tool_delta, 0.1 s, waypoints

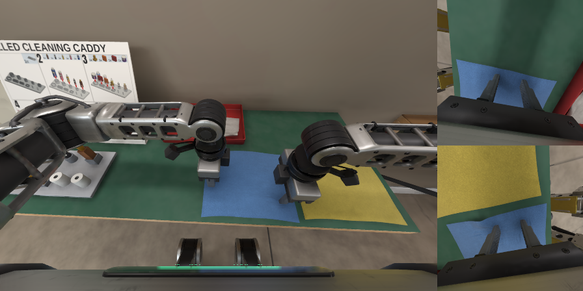R 174 398 154, 0 100 1, -5 1 -100, 43. L -19 393 199, -1 100 0, 5 0 100, 44. Base. Head 0 52. Camera 411, 0 79 62, 100 0 0

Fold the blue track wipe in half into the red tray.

R501505496499500500501 L500500500501500500500 B500500500 E498498
